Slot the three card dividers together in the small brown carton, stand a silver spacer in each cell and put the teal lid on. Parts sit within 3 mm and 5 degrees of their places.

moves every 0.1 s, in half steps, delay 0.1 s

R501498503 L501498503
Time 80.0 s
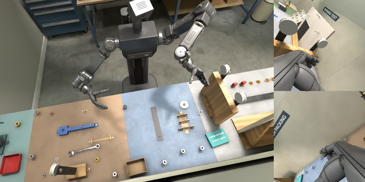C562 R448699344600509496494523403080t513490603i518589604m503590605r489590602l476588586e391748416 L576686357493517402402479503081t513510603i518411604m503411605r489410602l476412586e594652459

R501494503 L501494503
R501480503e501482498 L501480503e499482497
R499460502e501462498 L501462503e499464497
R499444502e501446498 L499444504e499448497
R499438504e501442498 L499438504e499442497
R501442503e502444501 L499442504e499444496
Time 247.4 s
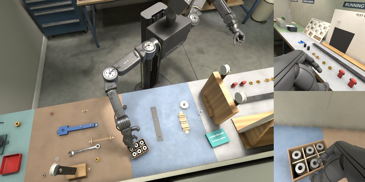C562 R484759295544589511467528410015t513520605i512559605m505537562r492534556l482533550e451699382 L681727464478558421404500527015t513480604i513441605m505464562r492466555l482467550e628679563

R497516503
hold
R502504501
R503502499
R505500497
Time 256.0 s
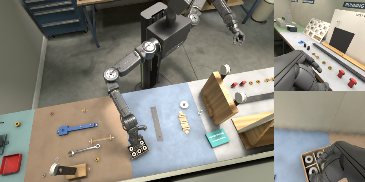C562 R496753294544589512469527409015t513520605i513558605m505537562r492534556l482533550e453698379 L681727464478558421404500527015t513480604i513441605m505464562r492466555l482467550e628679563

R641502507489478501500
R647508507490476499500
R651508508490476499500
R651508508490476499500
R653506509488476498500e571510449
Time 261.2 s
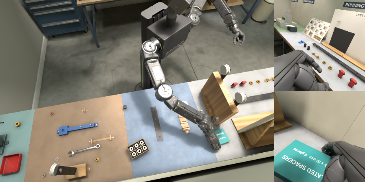C562 R615771299536593511529500404080t512480598i518598599m503598600r489599596l476596580e531715359 L682727464478558421404500527015t513480604i513441605m505464562r492466555l482467550e628679563

Rt501500501m500501500
Rt501500501
Rt500500501i500501500
Rt499500500
Rt499505502i500497502m500494503r500497503l501496503
R497498501t500506502i500494503
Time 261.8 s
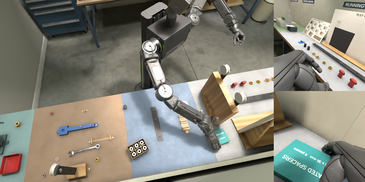C562 R615772299536593511529500404080t513480599i518598599m503599600r489599596l476596580e531716359 L682727464478558421404500527015t513480604i513441605m505464562r492466555l482467550e628679563

Rt500505502i500494503m500494503r500496503l500496503
Ri500496503m500495503r500494503l500496503
Rt500500501i500497502m500496502r500494503l500496503
Rt500501501i500495503m500495502r500494502l500495503
Rt500503502i500494503m500495501r500495501l500495503
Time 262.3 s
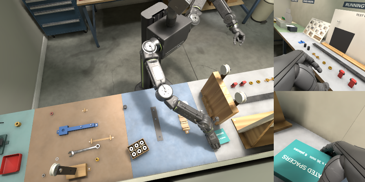C562 R615772299536593510529500404080t513486601i518592603m503591605r490593601l476590584e531716359 L682727464478558421404500527015t513480604i513441605m505464562r492466555l482467550e628679563

Rm500495500r500495501l500499500
Rt500502501i500501500m500495500r500496501l500502499
Rm500496500r500494500
Rt500507503i500498501m500500501r500494500l500503498
Rt500512504i500494502m500499500l500499500
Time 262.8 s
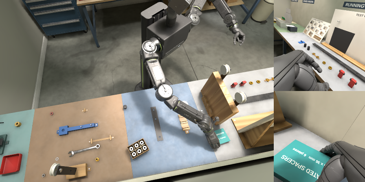C562 R615771299536593510529499404080t513484601i518589604m503585605r490586602l476589585e531716359 L682727464478558421404500527015t513480604i513441605m505464562r492466555l482467550e628679563

Rt499517504i500492502m500497500r499499501l500498501
Rt499516504i500492502m500495500r499498501
Rl500499501
Rl501499501
hold
Rl501500500
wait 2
R497496501
R497486501e497488495
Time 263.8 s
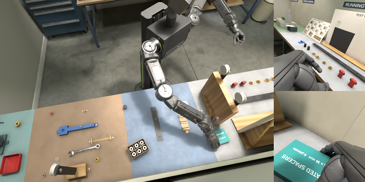C562 R615771299536593510529499404080t513488603i518587605m503585605r490585602l477587586e531716359 L682727464478558421404500527015t513480604i513441605m505464562r492466555l482467550e628679563

R496464501e490476491
R491440501
R473422500500498500500
R451418497
R416428492500496500500t498513504i499494502r501498500
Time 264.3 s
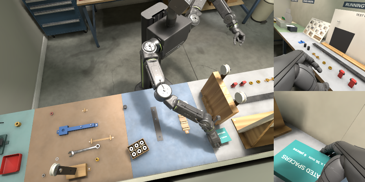C562 R614764299536593510529499404080t513488603i518587605m503585605r489585602l477587586e528711357 L682727464478558421404500527015t513480604i513441605m505464562r492466555l482467550e627679563

R388446489500494500500
R364466486
R352480484502494501500l500501500e372484501
R347488485502494501500e372488512
R347494485503492499500e378490520
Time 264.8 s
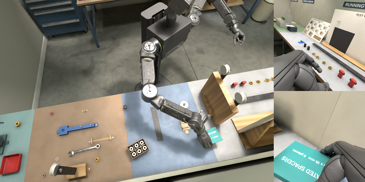C562 R593754297535593511532499405080t512487602i518587605m503585605r490585602l477587586e506706354 L681727464478558421404500527015t513480604i513441605m505464562r492466555l482467550e627679563

R345498484e385494526
R346500482500494500500e394494531
R345500484500494500500e401492534
R347498485500492500500
R347500485
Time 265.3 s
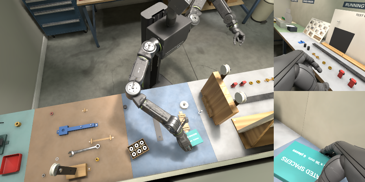C562 R562753293535593513536499407080t512487603i518587605m503585605r490585602l477587586e483704359 L681727464478558421404500527015t513480604i513441605m505464562r492466555l482467550e628679563

R348498483500494500500
R348498483500494500500t501511502i500495501m500496500r499498501l500499501
R348498483500494500500t501507501
R370498488499494502500t501498499i501502499m500496500r499495500l500496502
R416498494t500495498i501503498m500496500r500496500
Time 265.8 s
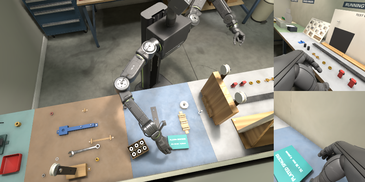C562 R532753290535593514540499408063t512504606i517578607m503580606r489583603l477586587e467703367 L681727464478558421404500527015t513480604i513441605m505464562r492466555l482467550e628679563

R461498498t500495498i500502498m500495500l499500500
Rt500499499i500499499m500495500r500496500l500502499
R497500501500500500500t500503500i500496500m500495500r500496500
Rt500504500i500495500m500495500r500496500
Rt500504500i500495500m500495500r500496500l500503498
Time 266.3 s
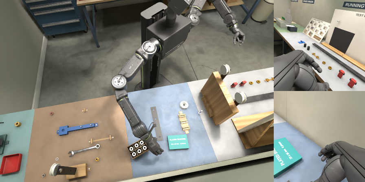C562 R521753289534593515542499409063t512500605i518579605m503573606r489576602l477585587e464703369 L681727464478558421404500527015t513480604i513441605m505464562r492466555l482467550e628679563

Rt500503500i500496500m500495500r500496500
Rt500503500i500495500m500495500r500496500
Rt500503500i500495500m500495500r500495500l500503498
Rt500503500i500495500m500494500r500495500
Rt500503500i500495500m500494500r500495500
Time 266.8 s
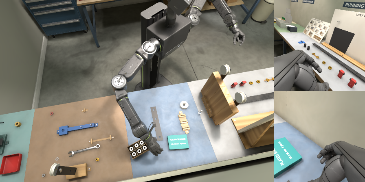C562 R521753289534593515542499409050t513506605i518571605m503566606r489571602l477588585e464703369 L681727464478558421404500527015t513480604i513441605m505464562r492466555l482467550e628679563

Rt500503500i500495500m500494500r500495500
Rt500503500i500495500m500494500r500495500
Rt500503500i500495500m500494500r500494500
Rt500504500i500495500m500494500r500494500
Rt500504500i500495500m500494500r500494500
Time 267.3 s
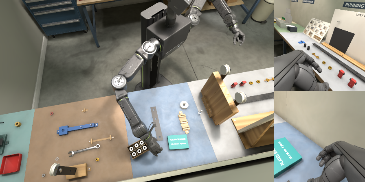C562 R521753289534593515542499409038t513510605i518564605m504557606r489563603l477590584e464703369 L681727464478558421404500527015t513480604i513441605m505464562r492466555l482467550e628679563

Rt500504500i500495500m500494500r500494500
Rt500504500i500495500m500494500r500494500
Rt500504500i500495500m500494500r500494500
Rt500505500i500495500m500494500r500494500
Rt500505500i500495500m500494500r500494500
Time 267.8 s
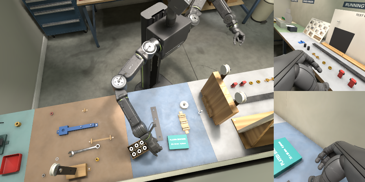C562 R521753289534593515542499409024t513515605i518557605m504548606r489554603l477590584e464703369 L681727464478558421404500527015t513480604i513441605m505464562r492466555l482467550e628679563

Rt500505500i500495500m500496499r500494500
Rt500505500i500494500r500494500
Rt500506500i500494500r500494499
Rt500505500i500494500
Rt500505500i500494500
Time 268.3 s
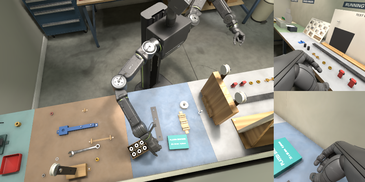C562 R521753289534593515542499409010t513522605i518549606m504542605r489545603l477590584e464703369 L681727464478558421404500527015t513480604i513441605m505464562r492466555l482467550e628679563

Rt500506500i500495500r500499500
Rt500504500i500498500m500504501r500503500l499493504
R507500504499502502500t500497499i500513500m500513500r500513500l500473508
R519500506499508504500t500490499i500516500m500517500r500518501l501474507
R544502512499516508500t500484500i500519500m500519500r500520500l501487503
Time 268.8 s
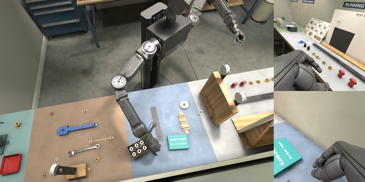C562 R521753289534593515542499409004t513528605i518545606m503546605r489546602l476582588e464703369 L681727464478558421404500527015t513480604i513441605m505464562r492466555l482467550e628679563

R570502518498524512500t500482500i500520499m500519500r500518500l501505500
R597504525496532518500t500481500i500520499m500519500r500519500l500513499
R613504528493538521500t500481500i500520499m500519500r500519500l500514497
R615510526493540521500t500481499i500516500m500519500r500518500l500513495
R608516524492538518500t500481496i500518496m500519497r500516497l500511494
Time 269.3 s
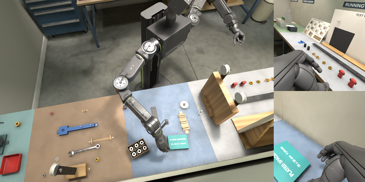C562 R535755292526596509526502404059t513504605i518576606m503575605r489576603l477578591e468703367 L681727464478558421404500527015t513480604i513441605m505464562r492466555l482467550e628679563

R586520519493532515500t500483493i500516493m500518494r500515496l500512492
R561524513495522509500i500511494m500512495r500512495
R535518509496514505500i500510495l500507495
Rt500498499i500507496
Rt501499500l499504497
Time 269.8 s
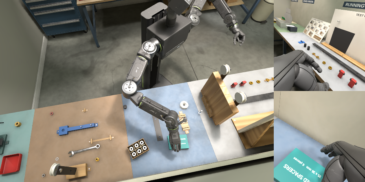C562 R552759295518598501506500400080t513481598i518595602m503598600r489598598l477591583e480706361 L682727464478558421404500527015t513480604i513441605m505464562r492466555l482467550e627679563

Rt500499500
hold
Rt499500500l499503498
R500502500
R502508501
R502518501502500501500
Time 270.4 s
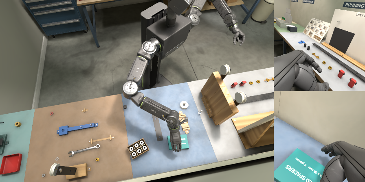C562 R553759295518598500505499400080t512481598i517597601m503599600r489599597l476595580e481706360 L681727464478558421404500527015t513480604i513441605m505464562r492466555l482467550e627679563

R504530501
R506540502
R508544502
R506542502e514508496
R506536502
